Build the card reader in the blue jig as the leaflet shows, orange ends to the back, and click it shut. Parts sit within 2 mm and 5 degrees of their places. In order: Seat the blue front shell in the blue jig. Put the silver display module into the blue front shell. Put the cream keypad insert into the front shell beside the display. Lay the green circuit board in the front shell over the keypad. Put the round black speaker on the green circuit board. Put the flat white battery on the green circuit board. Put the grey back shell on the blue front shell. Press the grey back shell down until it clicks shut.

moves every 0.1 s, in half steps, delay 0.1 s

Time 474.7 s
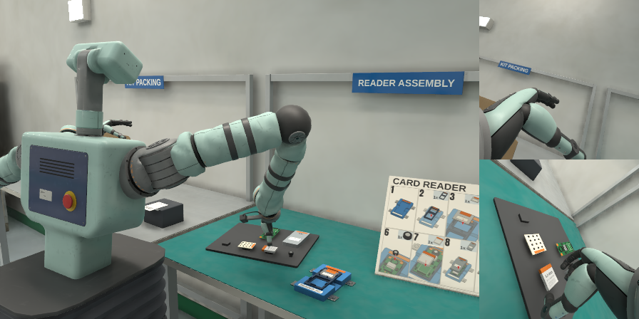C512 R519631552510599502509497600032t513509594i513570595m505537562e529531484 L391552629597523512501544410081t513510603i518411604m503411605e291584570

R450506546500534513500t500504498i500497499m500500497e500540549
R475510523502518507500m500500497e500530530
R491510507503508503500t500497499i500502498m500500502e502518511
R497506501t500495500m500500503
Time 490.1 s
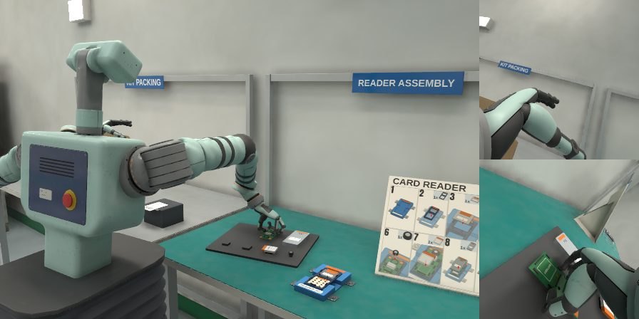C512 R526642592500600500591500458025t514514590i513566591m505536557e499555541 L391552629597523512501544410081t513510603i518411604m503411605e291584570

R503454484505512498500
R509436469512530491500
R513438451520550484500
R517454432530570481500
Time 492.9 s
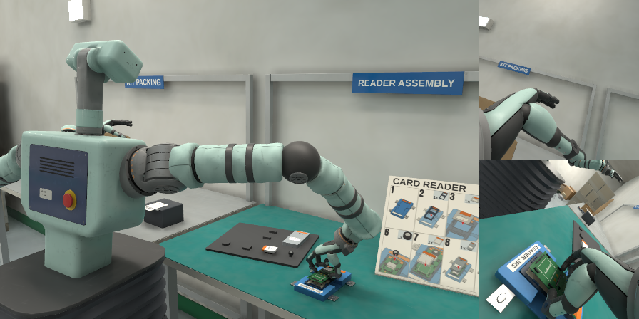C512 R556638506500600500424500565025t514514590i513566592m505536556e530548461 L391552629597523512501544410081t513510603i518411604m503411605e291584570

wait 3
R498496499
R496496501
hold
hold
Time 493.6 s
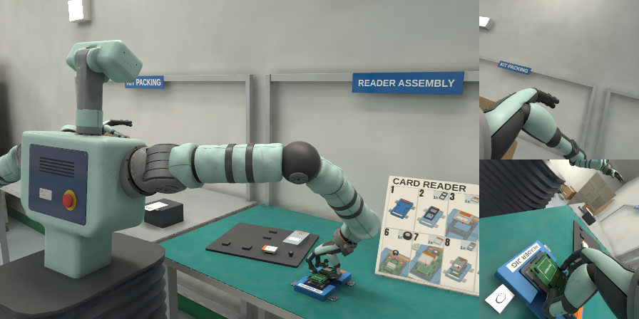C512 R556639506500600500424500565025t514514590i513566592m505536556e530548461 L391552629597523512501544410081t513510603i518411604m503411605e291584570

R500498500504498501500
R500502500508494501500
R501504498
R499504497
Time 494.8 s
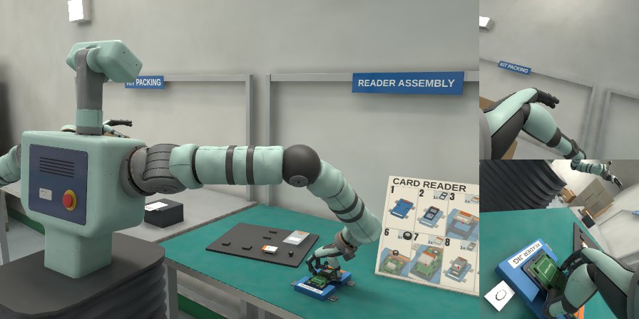C512 R556640507499600504422497563025t513513591i513566592m505536556e531550461 L391552629597523512501544410081t513510603i518411604m503411605e291584570

Rt500495502i500505502m500500502
Rt500495502m500500504
Rm500500505
hold
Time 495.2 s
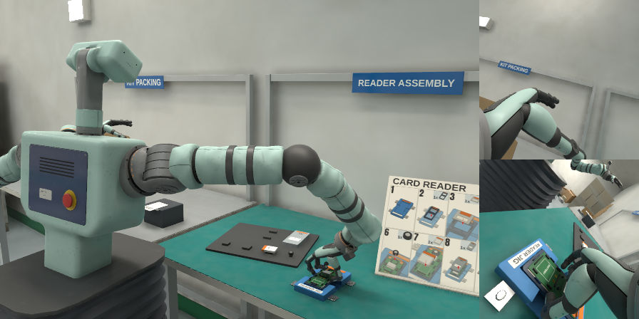C512 R556640507499600504422497563032t513509592i513571593m505536559e531550461 L391552629597523512501544410081t513510603i518411604m503411605e291584570

hold
Rm500500501
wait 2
R498484499t500505498i500495498
R497470503t501511498i501489498
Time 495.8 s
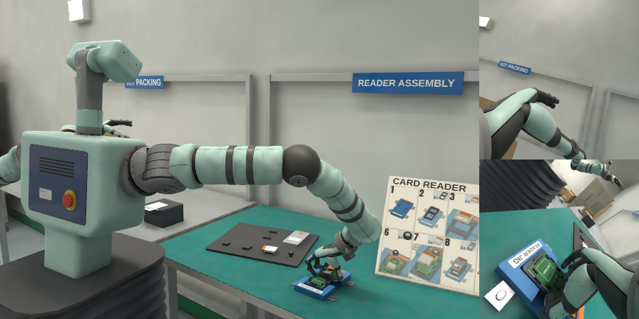C512 R556639507499600504422497563032t513509592i513570593m505536562e530550461 L391552629597523512501544410081t513510603i518411604m503411605e291584570

R488462523i500492499
R477460547498500499500t500504499i500497499
R468470574498502499500t500498500i500498500
R461486592498502499500t500500499i500497500
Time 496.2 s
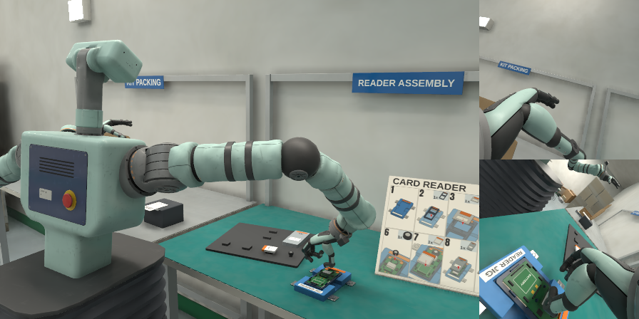C512 R553632514500600503423498563020t513517591i514563592m505536562e530546460 L391552629597523512501544410081t513510603i518411604m503411605e291584570

R458494602498502499500t500501500
R458496602498502499500t500503500i500498500
R461498594498502499500t500501500i500498499
R464500585498502499500t501503499i501496498m500500499e504504563
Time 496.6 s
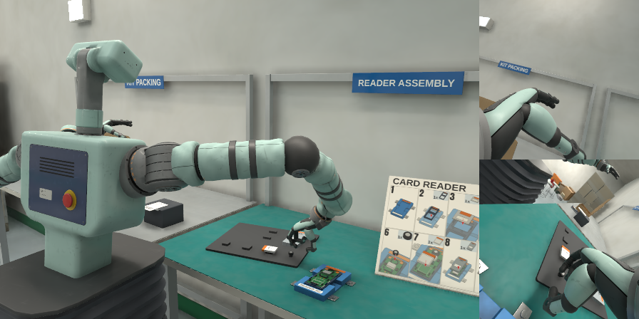C512 R543632539500600501424500564017t513518590i514559592m505536562e532548473 L391552629597523512501544410081t513510603i518411604m503411605e291584570

R473506560t500499500i500499500m500501500
R484512533t500501500i500501500
R494510513500500500500m500500501
R497506501
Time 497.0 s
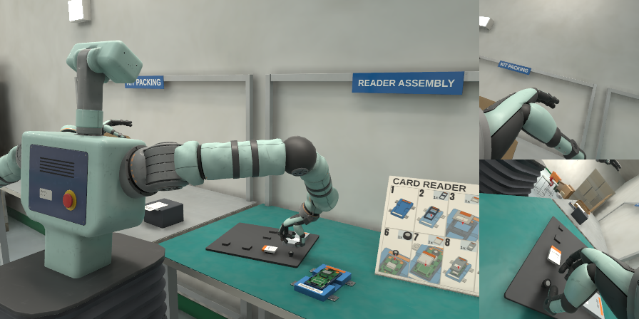C512 R539634548500600500424500565016t514519590i514559591m505537562e532549481 L391552629597523512501544410081t513510603i518411604m503411605e291584570

hold
hold
hold
R501510498
R501522498
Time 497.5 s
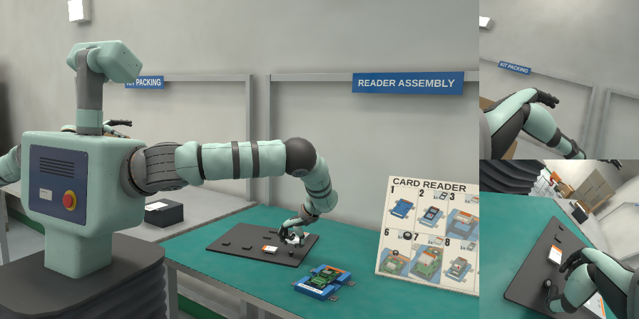C512 R539635548500600500424500565016t514520590i514559591m505537563e532550482 L391552629597523512501544410081t513510603i518411604m503411605e291584570

R498526499
R500524500502502501500
R499516497
R499508497500500500500
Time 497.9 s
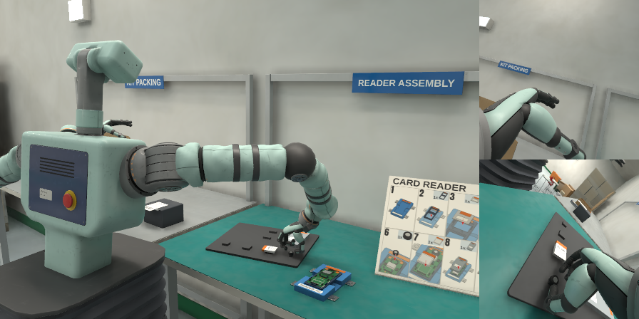C512 R539641548500600500424500565016t514520590i514559591m505537563e532553483 L391552629597523512501544410081t513510603i518411604m503411605e291584570

hold
hold
hold
Rt501505500i501495500
Rt501511500i501490500
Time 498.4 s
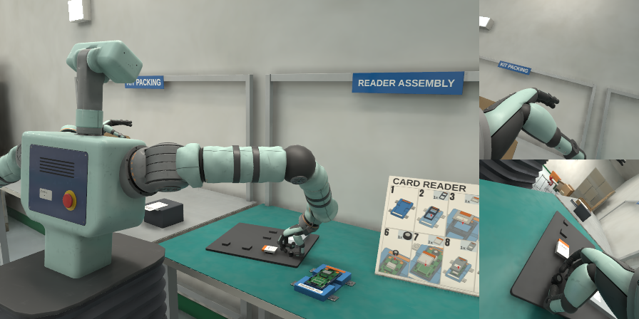C512 R539642548500600500424500565016t514520590i514559591m505536563e532554483 L391552629597523512501544410081t513510603i518411604m503411605e291584570

Rt500502500i500499500m500500499
Ri500499500m499500500
Rt500495500i500499500
Rt500500499i500495499m500500499
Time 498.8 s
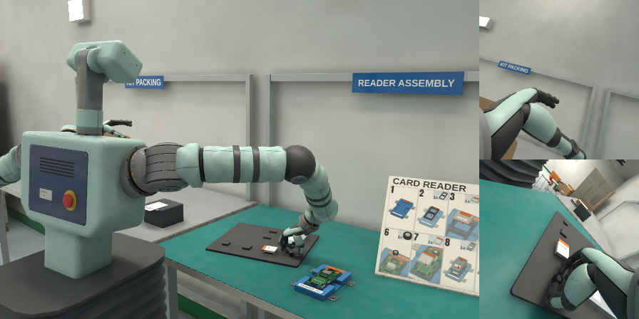C512 R539642548500600500424500565010t514523590i515555591m505536562e532554483 L391552629597523512501544410081t513510603i518411604m503411605e291584570

Rt500501500i500499500m501500500
Rt500504500i500496500
Rt500504501m500500501
Rt500504500
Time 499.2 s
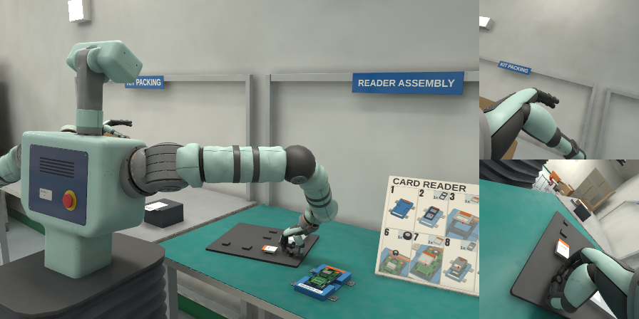C512 R539642548500600500424500565006t514525591i515551592m506536562e532554483 L391552629597523512501544410081t513510603i518411604m503411605e291584570

Rt500500499i500499499
Rt501502498i501497498m500500498
Rt501503498i501496498m500500497
hold
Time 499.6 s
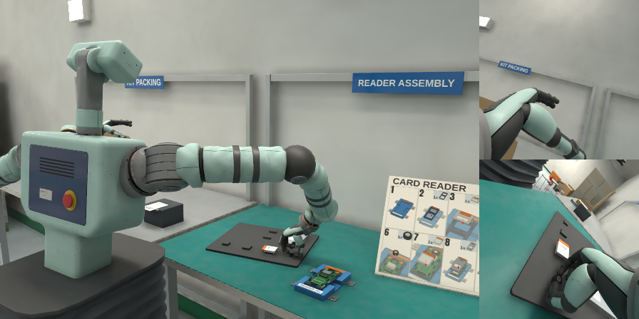C512 R539642548500600500424500565006t514525590i515550591m505536561e532554483 L391552629597523512501544410081t513510603i518411604m503411605e291584570

Rt500504499i500496499m500500497
Rt500504499m500500497
hold
Rt501505499i501495498m500500497
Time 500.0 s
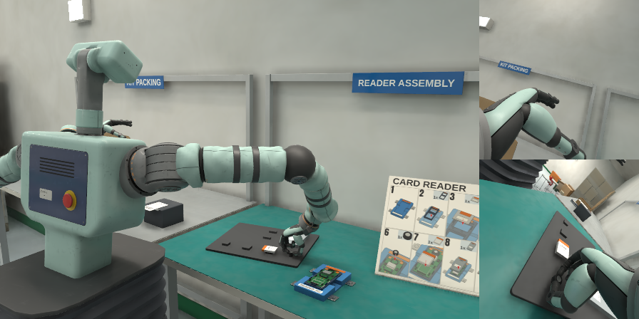C512 R539642548500600500424500565005t514526590i515550592m505536558e532554483 L391552629597523512501544410081t513510603i518411604m503411605e291584570

hold
R500490500
R500478500t500505498m500500498
R504468489
R516458474
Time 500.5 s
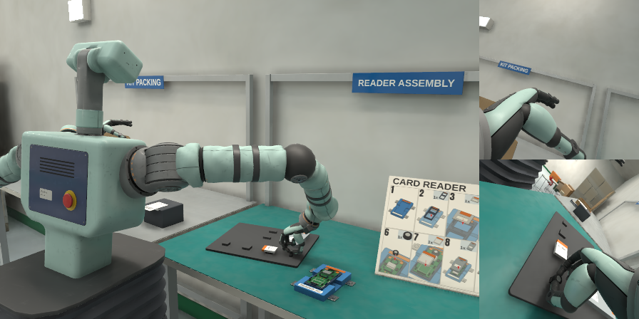C512 R539640548500600500424500565005t515526590i515550592m505536555e532553483 L391552629597523512501544410081t513510603i518411604m503411605e291584570

R532464452m500501499
R547482432
R558492419
R561496415
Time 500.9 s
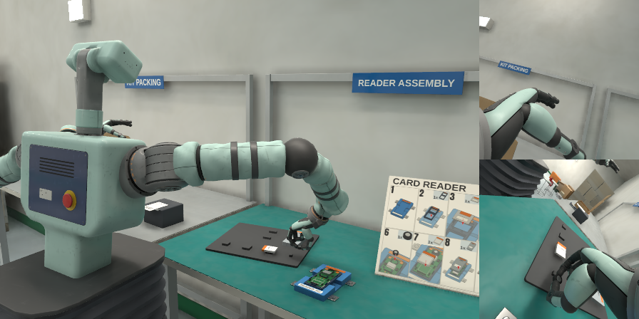C512 R547634536500600500424500565005t514526590i515550592m505537553e532549473 L391552629597523512501544410081t513510603i518411604m503411605e291584570

R556500418
R552500425
R541504442
R525514464
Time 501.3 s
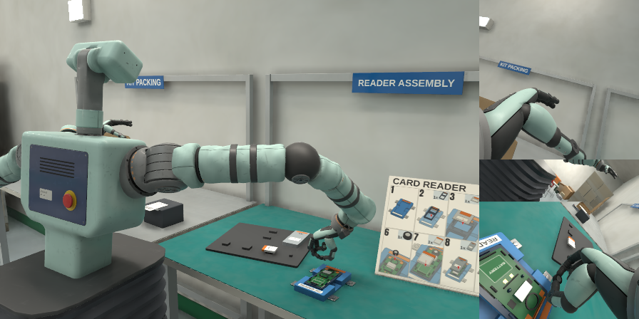C512 R559634521499600501424499565005t514526590i515550592m505537553e532551469 L391552629597523512501544410081t513510603i518411604m503411605e291584570

R511518481
R503512492
R499504497
R498500499
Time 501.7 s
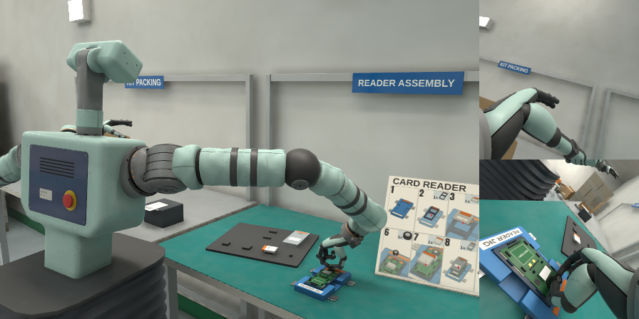C512 R563638516499600500424499565005t514526590i515550592m505537553e532554470 L391552629597523512501544410081t513510603i518411604m503411605e291584570

hold
hold
R499498497501500498500
R499500496503500497500
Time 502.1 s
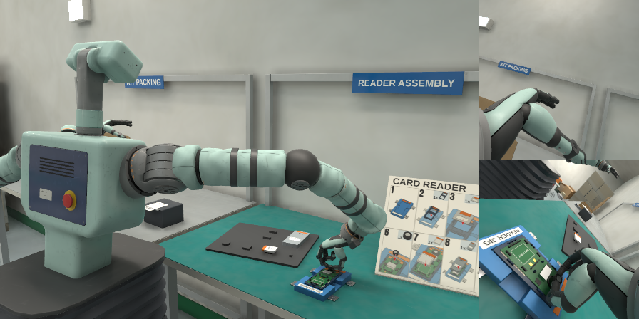C512 R563638516500600500424500565005t514526590i515550592m505537553e532554470 L391552629597523512501544410081t513510603i518411604m503411605e291584570

R499502497
R498504499
hold
hold
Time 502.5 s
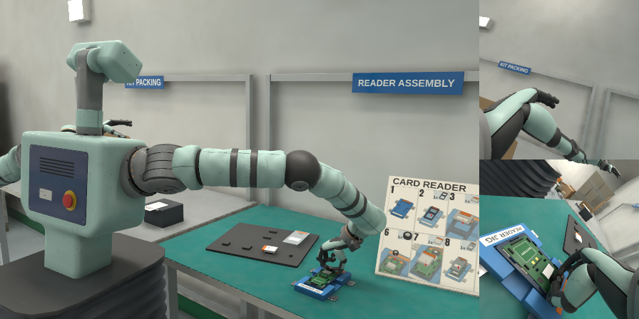C512 R563640516501600501424500565005t514526590i515550592m505537553e532555470 L391552629597523512501544410081t513510603i518411604m503411605e291584570

hold
Rt501503499i501496498
Rt500501500i500499500
Rt500499500i500501500
Rt500499500
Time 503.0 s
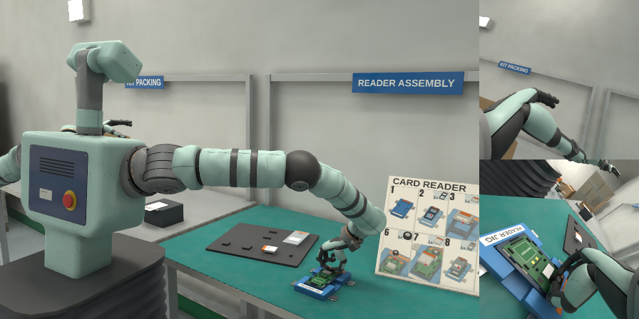C512 R563639516501600502424500565006t515526591i515550592m505537553e532555469 L391552629597523512501544410081t513510603i518411604m503411605e291584570

Rt500498500i500502500
Rt500497500i500502500
Rt499494500i499507499m500500501
Rt499496500m500499505
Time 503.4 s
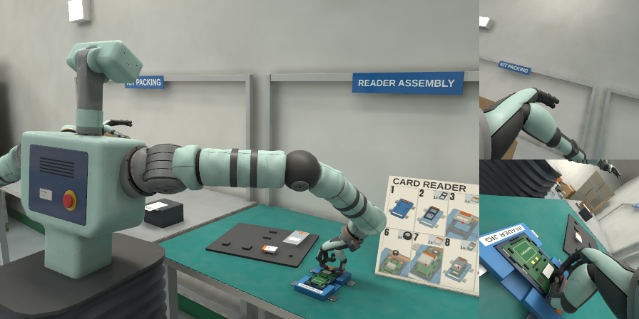C512 R563639516501600502424500565011t514522591i515554592m505537553e532555469 L391552629597523512501544410081t513510603i518411604m503411605e291584570

Rt500499500m500500505
Rm500500505
Rm500500505
hold
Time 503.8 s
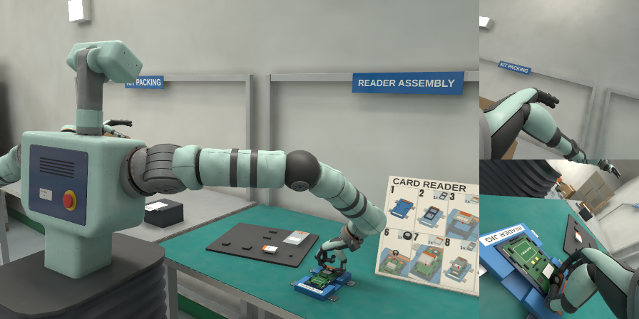C512 R563639516501600502424500565015t514521591i514558591m505537560e532555469 L391552629597523512501544410081t513510603i518411604m503411605e291584570

hold
R499484497m500500501
R499472497
R496468499
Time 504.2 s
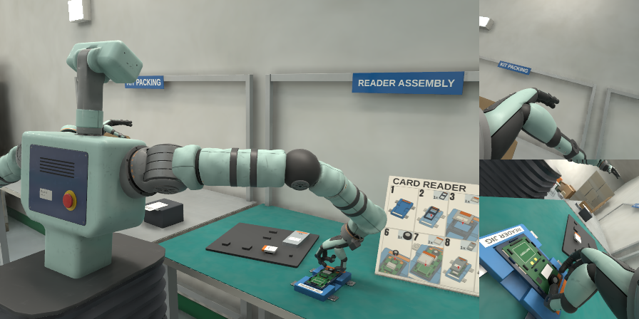C512 R563637515501600502424500565014t514521591i514558591m505536562e532553468 L391552629597523512501544410081t513510603i518411604m503411605e291584570

R498468499
R498476499
R498486499
hold
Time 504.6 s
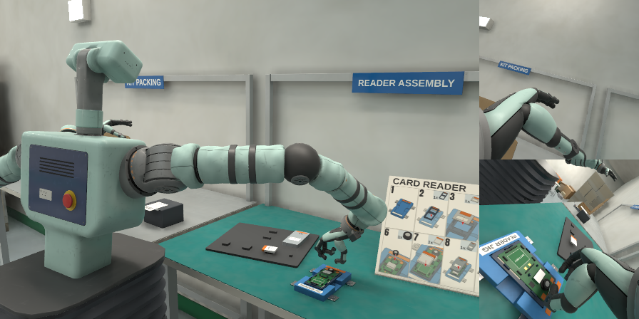C512 R563632515501600502424500565014t514521591i514558591m505536562e532550467 L391552629597523512501544410081t513510603i518411604m503411605e291584570

hold
R498496499
hold
Ri500500501
Rt500498503i499503505
Rt500490511i498512512
Rt499478513i498523512
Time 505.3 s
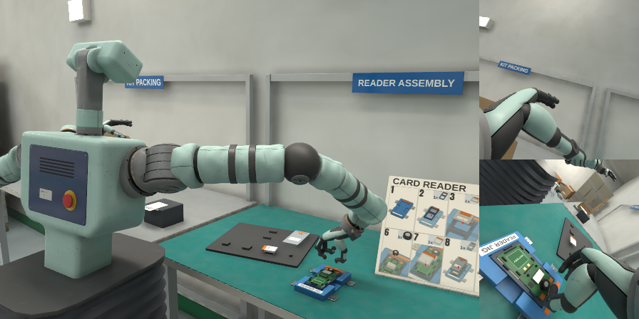C512 R563632516501600502424500565016t514520592i514561595m505536562e532550467 L391552629597523512501544410081t513510603i518411604m503411605e291584570

Rt501474509i500523507
Rt500479503i501518501
Rt499488500
hold
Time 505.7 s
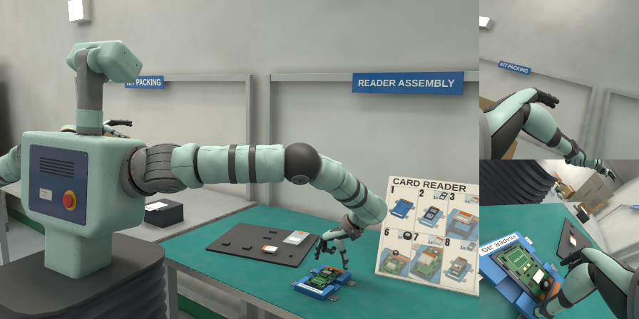C512 R563632516501600502424500565057t514493604i513587604m505536562e532550467 L391552629597523512501544410081t513510603i518411604m503411605e291584570

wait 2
R499492497t500504501i500491502
R498488499t500510501i500485502
R496490501501496498500t500515501i500484501
R490492505503490499500t500513500i500488500
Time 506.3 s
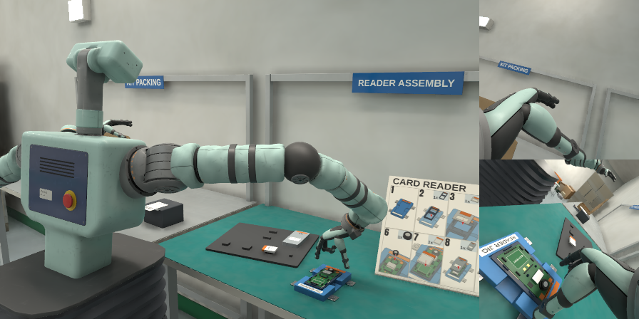C512 R563631516501600502424500565052t513494604i513581605m505536562e532550466 L391552629597523512501544410081t513510603i518411604m503411605e291584570

R473494522508468496500t499510500i499497500
R454496541513442492500t499504500i499497500e504494531
R441496554518426491500t500503500i500497500
R435496558521416495500t500506500i501492500m500500498
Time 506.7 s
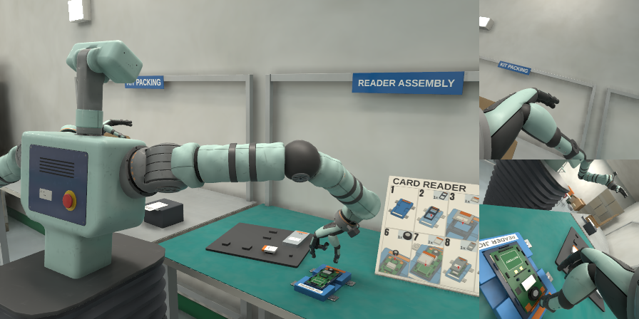C512 R556630522504599510407500538033t513508605i512571606m505537562e532548472 L391552629597523512501544410081t513510603i518411604m503411605e291584570

R435498560523412500500t500499500i501500500m500500501
R436498562523412502500t500499500i500502500m500500501
R438498561521414505500t500498500
R438498561522414510500
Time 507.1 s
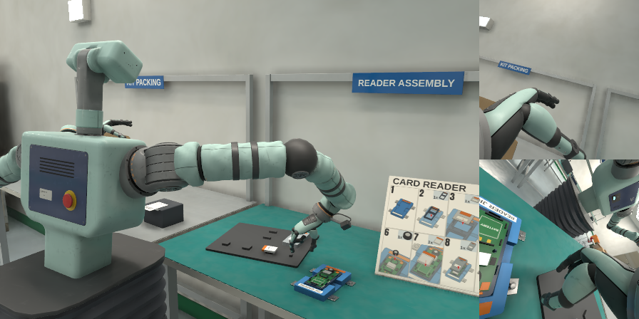C512 R541630536491596526404499472032t513509605i513569606m505536562e532551485 L391552629597523512501544410081t513510603i518411604m503411605e291584570

R436498562521414514500
R438498563516416514500
R447498556512424515500
R457498544510440514500
